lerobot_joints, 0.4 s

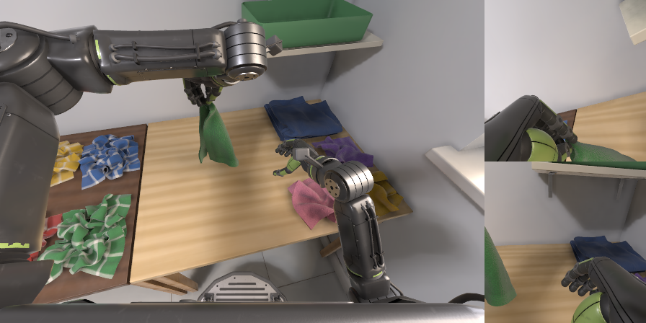R joints 7 13 -11 136 16 -81 47, 441 -109 955, 26 53 -81, 96 -23 15, 60, tips 15 10 124, 21 84 125, 4 85 126, -13 85 122, -27 86 109. L joints 105 15 -93 97 58 -115 113, 529 87 1106, 19 18 -97, -72 -64 -26, 0, tips 11 -44 123, 23 -51 126, 3 -50 125, -13 -47 122, -27 -49 109. Torso joints 431. Base. Head 0 52. Camera 98 -1 1393, 62 0 -79, 0 -100 0
{"right_j1.pos": 6.6, "right_j2.pos": 13.0, "right_j3.pos": -11.4, "right_j4.pos": 135.8, "right_j5.pos": 16.0, "right_j6.pos": -81.4, "right_j7.pos": 47.1, "right_grip.pos": 62, "right_thumb_x.pos": 14.9, "right_thumb_y.pos": 9.6, "right_thumb_z.pos": 124.0, "right_index_x.pos": 21.1, "right_index_y.pos": 84.0, "right_index_z.pos": 125.4, "right_middle_x.pos": 3.8, "right_middle_y.pos": 84.7, "right_middle_z.pos": 125.8, "right_ring_x.pos": -12.6, "right_ring_y.pos": 85.0, "right_ring_z.pos": 121.6, "right_little_x.pos": -27.5, "right_little_y.pos": 86.4, "right_little_z.pos": 109.0, "left_j1.pos": 105.0, "left_j2.pos": 15.1, "left_j3.pos": -93.3, "left_j4.pos": 96.9, "left_j5.pos": 57.7, "left_j6.pos": -115.3, "left_j7.pos": 112.5, "left_grip.pos": 0, "left_thumb_x.pos": 10.6, "left_thumb_y.pos": -43.5, "left_thumb_z.pos": 122.7, "left_index_x.pos": 22.8, "left_index_y.pos": -51.3, "left_index_z.pos": 126.0, "left_middle_x.pos": 3.1, "left_middle_y.pos": -49.6, "left_middle_z.pos": 125.1, "left_ring_x.pos": -12.8, "left_ring_y.pos": -47.3, "left_ring_z.pos": 122.0, "left_little_x.pos": -27.1, "left_little_y.pos": -48.5, "left_little_z.pos": 109.3, "t1.pos": 431.0, "forward.pos": 0.0, "left.pos": 0.0, "turn_left.pos": 0.0, "pan.pos": -0.1, "tilt.pos": 51.9}

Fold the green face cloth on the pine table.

{"right_j1.pos": 6.6, "right_j2.pos": 13.0, "right_j3.pos": -11.4, "right_j4.pos": 135.8, "right_j5.pos": 16.0, "right_j6.pos": -81.4, "right_j7.pos": 47.1, "right_grip.pos": 62, "right_thumb_x.pos": 15.0, "right_thumb_y.pos": 9.7, "right_thumb_z.pos": 124.0, "right_index_x.pos": 21.8, "right_index_y.pos": 84.9, "right_index_z.pos": 126.0, "right_middle_x.pos": 3.7, "right_middle_y.pos": 84.8, "right_middle_z.pos": 125.7, "right_ring_x.pos": -12.6, "right_ring_y.pos": 84.5, "right_ring_z.pos": 122.1, "right_little_x.pos": -27.4, "right_little_y.pos": 86.5, "right_little_z.pos": 109.0, "left_j1.pos": 105.0, "left_j2.pos": 15.1, "left_j3.pos": -93.3, "left_j4.pos": 96.9, "left_j5.pos": 57.7, "left_j6.pos": -115.3, "left_j7.pos": 112.5, "left_grip.pos": 0, "left_thumb_x.pos": 19.0, "left_thumb_y.pos": -69.4, "left_thumb_z.pos": 109.3, "left_index_x.pos": 19.5, "left_index_y.pos": -34.3, "left_index_z.pos": 118.2, "left_middle_x.pos": 4.6, "left_middle_y.pos": -41.1, "left_middle_z.pos": 120.4, "left_ring_x.pos": -12.8, "left_ring_y.pos": -48.1, "left_ring_z.pos": 122.0, "left_little_x.pos": -27.5, "left_little_y.pos": -49.2, "left_little_z.pos": 109.3, "t1.pos": 431.0, "forward.pos": -0.1, "left.pos": 0.1, "turn_left.pos": 0.0, "pan.pos": -0.1, "tilt.pos": 51.8}
